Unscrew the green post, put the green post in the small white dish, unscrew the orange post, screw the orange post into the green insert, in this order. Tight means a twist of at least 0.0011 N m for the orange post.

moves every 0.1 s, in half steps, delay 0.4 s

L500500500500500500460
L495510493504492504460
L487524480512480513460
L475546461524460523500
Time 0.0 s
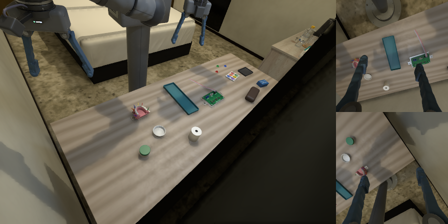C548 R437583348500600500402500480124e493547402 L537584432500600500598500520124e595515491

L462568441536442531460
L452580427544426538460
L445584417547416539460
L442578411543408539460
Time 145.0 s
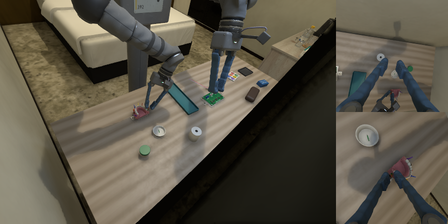C548 R500646381469588465412460476012e454543379 L554582350506591460422479442022e563532458

R498500499544376551500e486532497
R500500500544376551500e486534497
R500500500544376551500
R500502500543376553500
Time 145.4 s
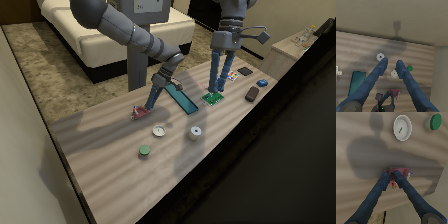C548 R500646381468588464466455417012e453547379 L554582350506591460422479442022e563532458

R500500500543376553500
R500500500543376553500
R500500500546376552500
R500500500546376552500
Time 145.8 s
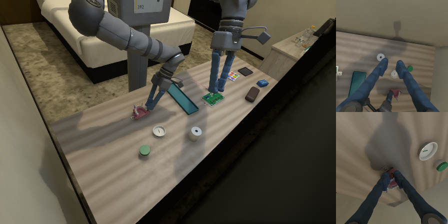C548 R500646381468588464543480412012e450552378 L554582350506591460422479442022e563532458

R500500500546378552500e487534503
R500500500546378552500
R498500499546378552500
R498500499546376552496
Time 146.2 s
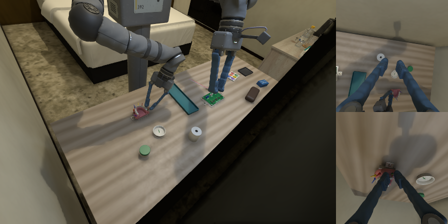C548 R500646381467587464591519464012e449557378 L554582350506591460422479442022e563532458

R498502499546376552500
R500502500546376552500
R500502500546378552500
R500502500546378552500e492538507
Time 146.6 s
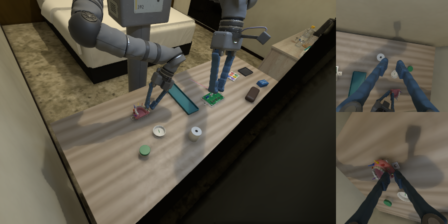C548 R500646381467587464580546538012e447562379 L554582350506591460422479442022e563532458

R500502500547378553500e491540509
R500500500547378553500e491540509
R501500498547378553500
R498500499544384551500
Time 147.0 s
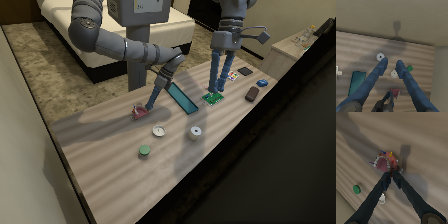C548 R500646381466587464507541591006e445569379 L554582350506591460422479442022e563532458

R498504499531418536500
R498504499517456520500
R499504497
R499502497501496503494
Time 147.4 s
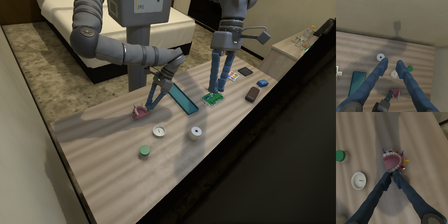C548 R500646381466587464443512581006e444574381 L554582350506591460422479442022e563532458

hold
hold
hold
hold
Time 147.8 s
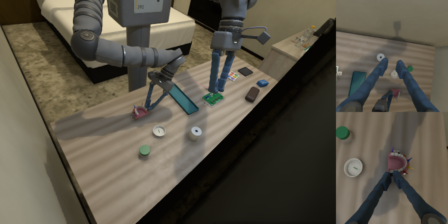C548 R500647381465586463422495563006e443577382 L554582350506591460422479442022e563532458

hold
R500500500485540481500
R500502500469580464500
R500502500457610452500
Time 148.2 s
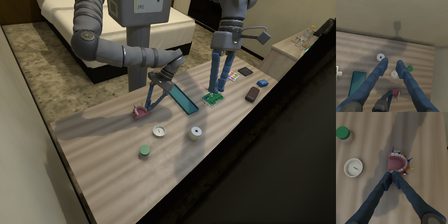C548 R500647381465586463422495563001e443577382 L554582350506591460422479442022e563532458

R498502499452620449500e508470493
R498500499452622449500
R498500499450622448500
R500500500450622448500
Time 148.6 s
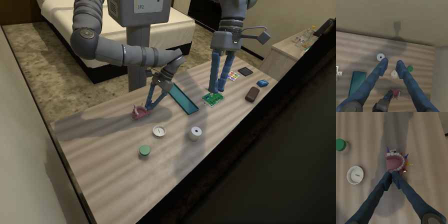C548 R500647381465586463450516585001e444574381 L554582350506591460422479442022e563532458

R500500500451624446500
R500500500451624446500
R498500499451624446500e511472496
R498500499452622449500e511474496
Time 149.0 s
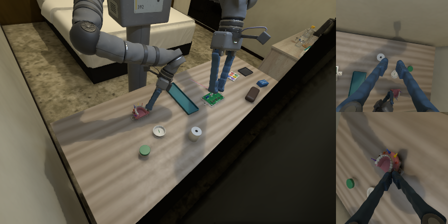C548 R500647381465586463525547585001e446568379 L554582350506591460422479442022e563532458

R498500499452622449500
R500500500450622448500
R500500500450624448500
R500500500451624446500
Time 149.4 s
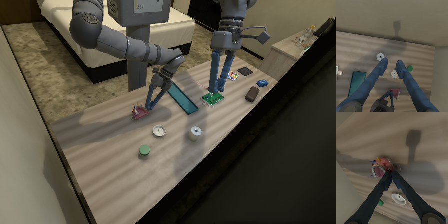C548 R500647381465586463579548537001e448564379 L554582350506591460422479442022e563532458

R498500499453624447500
R498500499453622447500
R498500499452622449500e513474502
R500500500452622449500e514476503
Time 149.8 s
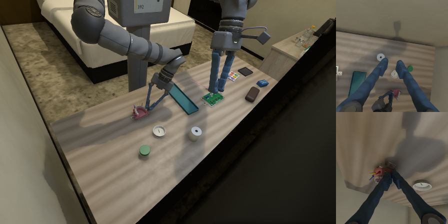C548 R500647381465586463590520462001e450559379 L554582350506591460422479442022e563532458

R500500500450624448500e514474503
R500500500451624446500
R500500500451624446500
R500500500453622447500
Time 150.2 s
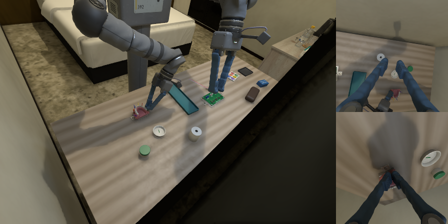C548 R500647381465586463542479412001e452553379 L554582350506591460422479442022e563532458

R500500500452622449500
R500500500452622449500
R500500500451624446500
R500500500451624446500e514474507
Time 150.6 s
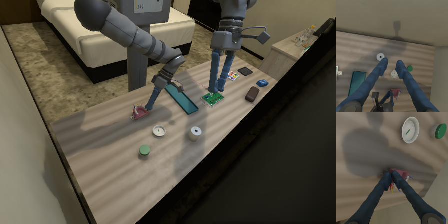C548 R500647381465586463457450425001e456547379 L554582350506591460422479442022e563532458

R498500499453616450500e513476506
R498500499466582465500e511484505
R500500500482544482500
hold
